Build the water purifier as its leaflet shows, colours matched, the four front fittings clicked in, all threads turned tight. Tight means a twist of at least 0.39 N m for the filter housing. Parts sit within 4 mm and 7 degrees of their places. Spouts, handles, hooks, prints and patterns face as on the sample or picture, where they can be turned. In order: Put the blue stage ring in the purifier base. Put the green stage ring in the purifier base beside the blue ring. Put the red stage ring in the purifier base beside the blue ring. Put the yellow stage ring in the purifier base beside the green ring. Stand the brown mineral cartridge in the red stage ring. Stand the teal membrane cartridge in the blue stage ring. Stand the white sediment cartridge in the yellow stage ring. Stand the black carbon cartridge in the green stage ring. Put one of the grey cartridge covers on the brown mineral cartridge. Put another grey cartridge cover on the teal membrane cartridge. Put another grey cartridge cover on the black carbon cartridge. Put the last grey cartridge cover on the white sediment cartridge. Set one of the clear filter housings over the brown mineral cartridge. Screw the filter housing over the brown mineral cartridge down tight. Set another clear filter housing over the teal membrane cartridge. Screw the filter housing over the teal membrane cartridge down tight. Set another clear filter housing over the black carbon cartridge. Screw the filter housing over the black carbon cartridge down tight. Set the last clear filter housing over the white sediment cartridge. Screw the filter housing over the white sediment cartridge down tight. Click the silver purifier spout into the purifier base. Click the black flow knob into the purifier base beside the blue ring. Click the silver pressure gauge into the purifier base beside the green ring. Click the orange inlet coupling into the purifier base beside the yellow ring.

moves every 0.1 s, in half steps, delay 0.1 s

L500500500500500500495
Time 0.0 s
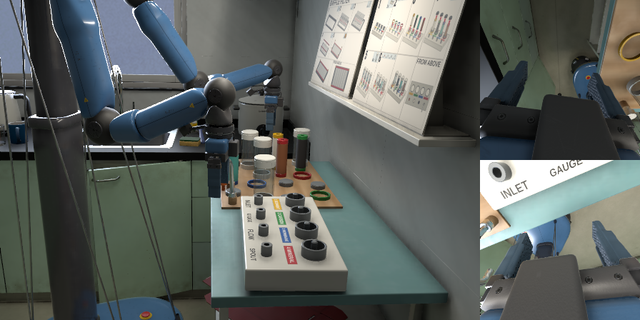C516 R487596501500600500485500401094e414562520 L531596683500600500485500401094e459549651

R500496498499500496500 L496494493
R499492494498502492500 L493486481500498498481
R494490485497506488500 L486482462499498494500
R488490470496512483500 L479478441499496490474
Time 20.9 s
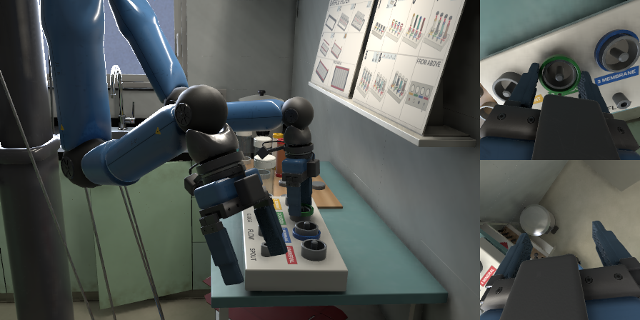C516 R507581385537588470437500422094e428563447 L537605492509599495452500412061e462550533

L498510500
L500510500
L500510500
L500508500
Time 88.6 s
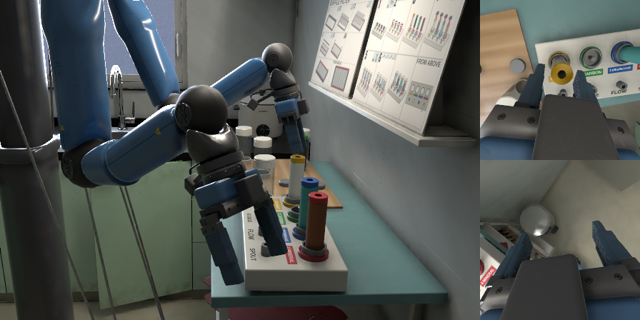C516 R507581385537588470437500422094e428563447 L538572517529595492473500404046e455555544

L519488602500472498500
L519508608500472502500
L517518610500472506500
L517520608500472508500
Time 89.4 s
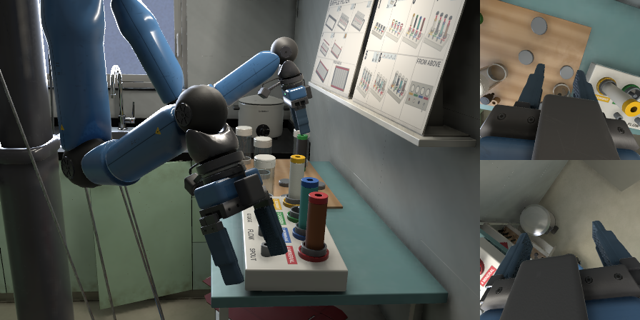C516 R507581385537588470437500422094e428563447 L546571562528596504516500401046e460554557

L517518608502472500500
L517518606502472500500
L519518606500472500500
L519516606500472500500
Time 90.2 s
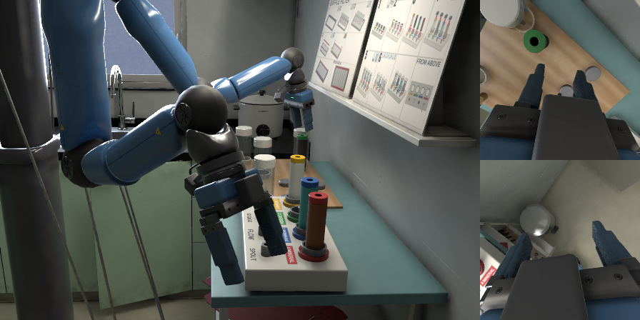C516 R507581385537588470437500422094e428563447 L554580609523596515556500417046e469547574

L509512556500486500500
L505514530500490502500
L500516508500496504500
L500510500
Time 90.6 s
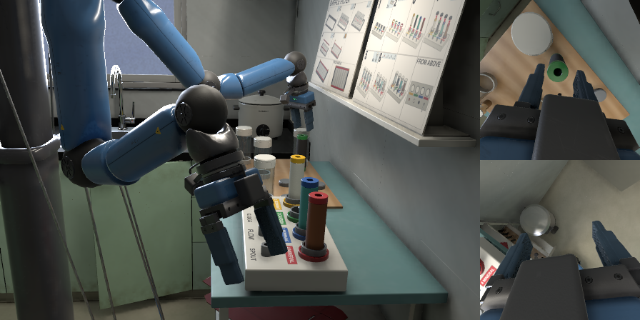C516 R507581385537588470437500422094e428563447 L556583623521596518565500424046e472542580

L500502498500500500500
hold
hold
L500510500
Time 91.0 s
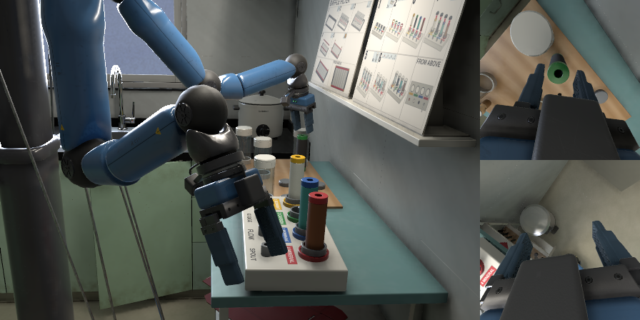C516 R507581385537588470437500422094e428563447 L556584622520596518566500425046e473542580

L500522500
L500528500
L500532500
L500532500
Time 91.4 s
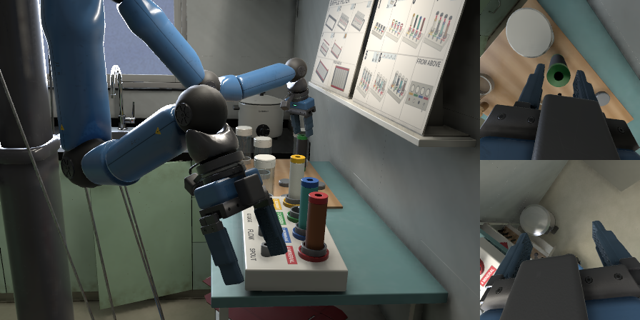C516 R507581385537588470437500422094e428563447 L556589622519597518566500425046e472542579

L498532498
L498530498
L498526500
hold
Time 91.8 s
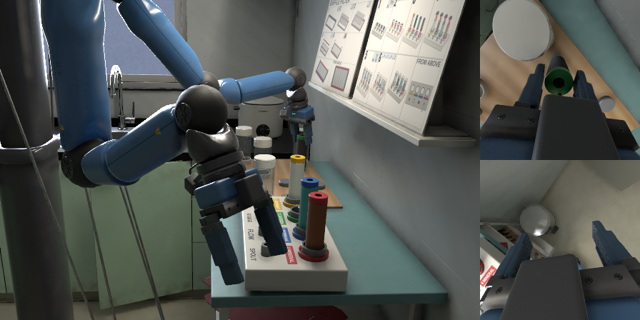C516 R507581385537588470437500422094e428563447 L556596622519597518566500425046e471543579

L500504500
hold
L500498500498500500481
hold
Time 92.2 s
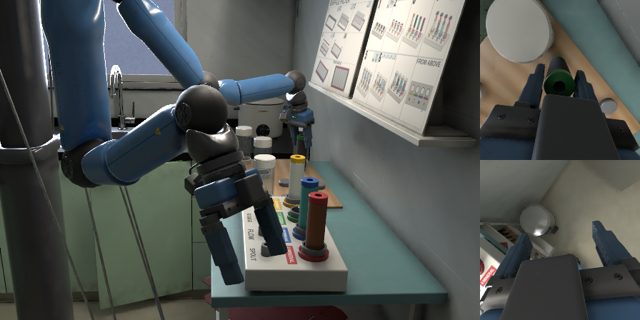C516 R507581385537588470437500422094e428563447 L556598622520596518566500425046e471543579

L498500500500500500500
hold
hold
L500498500
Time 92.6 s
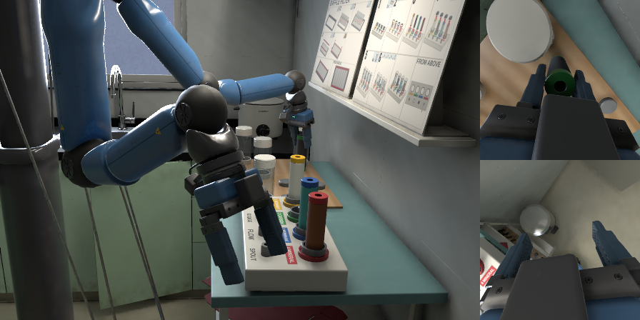C516 R507581385537588470437500422094e428563447 L556598622520597517566500425040e471543579

hold
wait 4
L500496500
hold
hold
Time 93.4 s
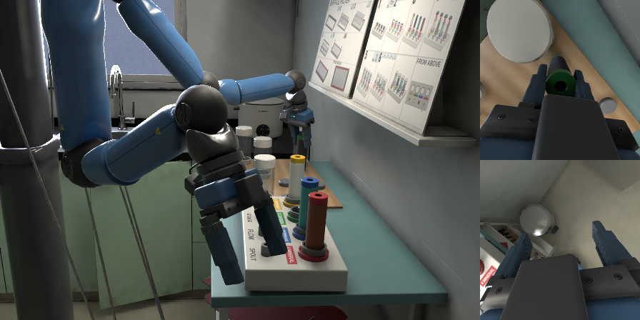C516 R507581385537588470437500422094e428563447 L556597622520597517566500425039e471543579

hold
L500486498502502498500
L502472494502504496500
L507466470500508498500
L512466442500514498500
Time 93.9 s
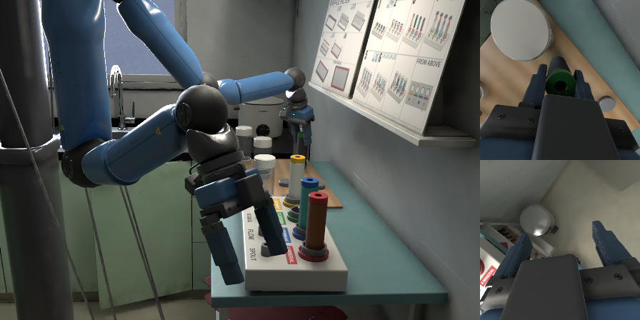C516 R507581385537588470437500422094e428563447 L556595622521596518565500424039e471544579

L520466419504520494500
L522468407506524490500
L519470401506524484500
L519470401505524478500
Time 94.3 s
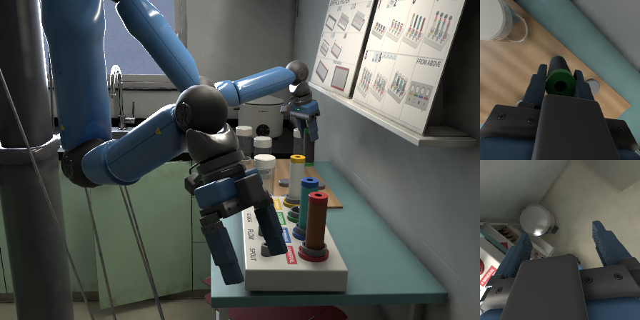C516 R507581385537588470437500422094e428563447 L560587606528595516553499415039e469547572

L515468402505524480500
L509468402504526486500
L505470400500526494500
L501472398500526502500
